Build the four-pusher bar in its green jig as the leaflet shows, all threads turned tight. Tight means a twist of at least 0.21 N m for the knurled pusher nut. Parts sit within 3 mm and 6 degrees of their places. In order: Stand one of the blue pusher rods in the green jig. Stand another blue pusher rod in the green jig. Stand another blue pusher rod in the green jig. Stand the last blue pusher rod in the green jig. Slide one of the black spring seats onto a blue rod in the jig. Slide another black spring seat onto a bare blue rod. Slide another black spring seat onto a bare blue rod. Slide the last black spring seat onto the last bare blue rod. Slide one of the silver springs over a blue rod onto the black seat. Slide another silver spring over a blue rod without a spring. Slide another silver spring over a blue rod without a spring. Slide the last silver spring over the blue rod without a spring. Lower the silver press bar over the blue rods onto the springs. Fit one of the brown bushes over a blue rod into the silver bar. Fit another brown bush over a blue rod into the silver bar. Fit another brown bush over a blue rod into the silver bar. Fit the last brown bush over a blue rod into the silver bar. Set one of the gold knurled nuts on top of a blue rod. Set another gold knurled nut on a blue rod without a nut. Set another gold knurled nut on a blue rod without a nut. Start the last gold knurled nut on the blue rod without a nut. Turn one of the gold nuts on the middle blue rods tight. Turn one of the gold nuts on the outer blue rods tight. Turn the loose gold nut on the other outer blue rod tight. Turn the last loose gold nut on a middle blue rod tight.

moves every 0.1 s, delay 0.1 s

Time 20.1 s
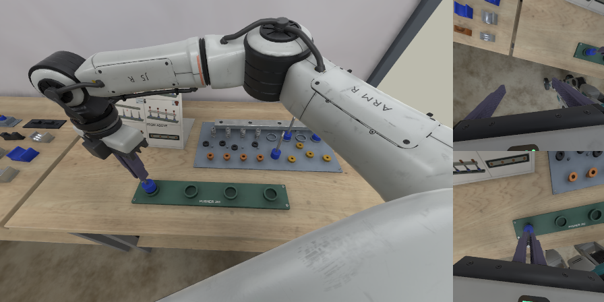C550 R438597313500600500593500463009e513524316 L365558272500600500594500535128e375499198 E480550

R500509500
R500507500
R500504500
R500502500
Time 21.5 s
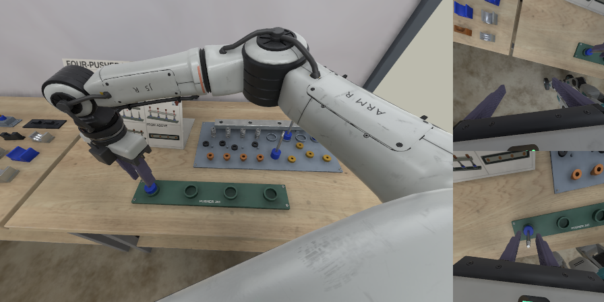C550 R438600313500600500593500463040e513526317 L365558272500600500594500535128e375498198 E480550

R514490521
R525490523
R536491522
R547491520
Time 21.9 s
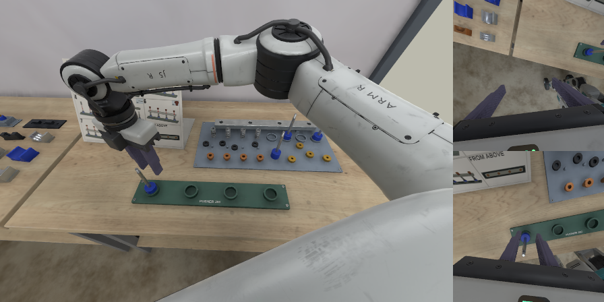C550 R446596322500600500593500463040e524523322 L365558272500600500594499535128e375499198 E480550

R553491517
R555491515
R555491515e554490507
R555492515
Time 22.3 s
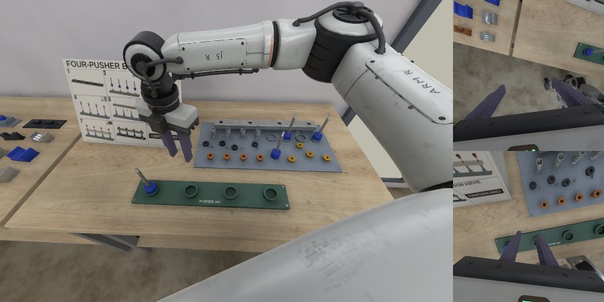C550 R469592330499600500593501463040e548520328 L365558272501600500594499535128e375498198 E480550

R556492514
R556492514
R555492515
R555492515
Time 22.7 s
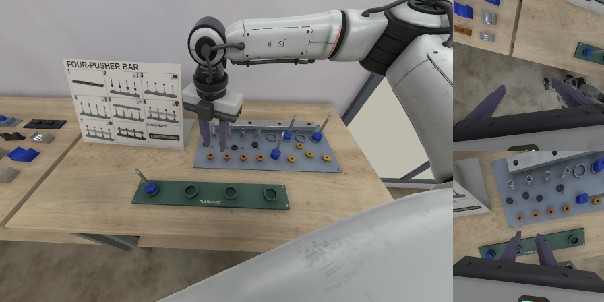C550 R494589337499600500593501463040e572520326 L365558272501600500594499535128e375499198 E480550

R555491515
R555492514
R555493514e539501481
R553494514e537501479
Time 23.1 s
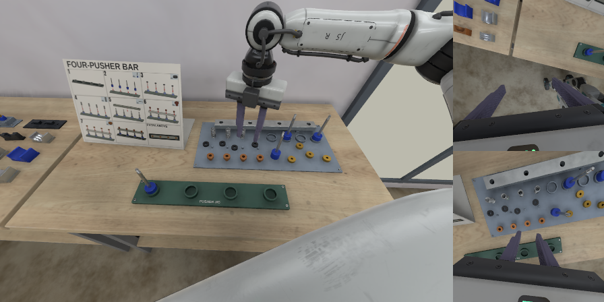C550 R518586343499600500593501463040e592521319 L365558272501600500594499535128e375499198 E480550

R548496513
R540498511
R530501508
R519504505
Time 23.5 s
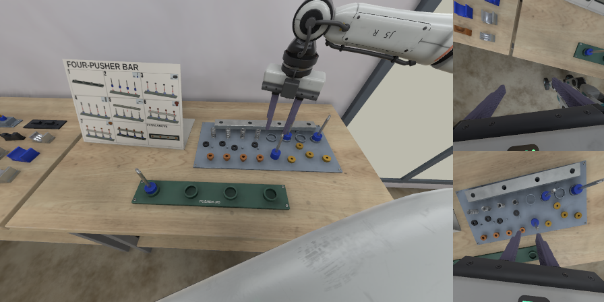C550 R538584349499600500593501463040e604524311 L365558272500600500594499535128e374499198 E480550

R510505503500500499500
hold
hold
hold
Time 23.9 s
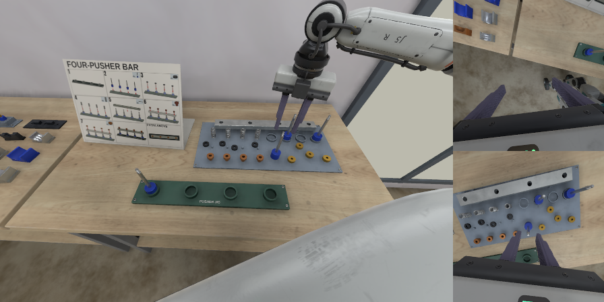C550 R542586350500600500593500463040e605524310 L365558272500600500594500535128e375499198 E480550

R500500500
hold
hold
R500513500
R499525500
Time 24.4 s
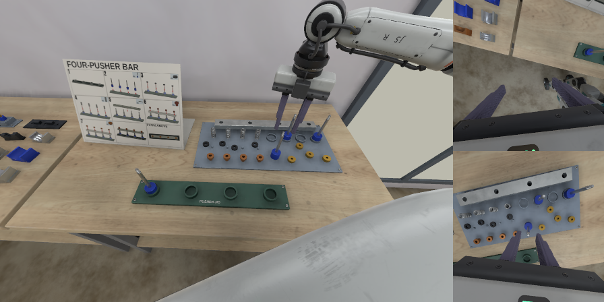C550 R542588350500600500593500463040e606525311 L365558272500600500594500535128e375499198 E480550

R500530500
R500529500
R500523500
R500516499
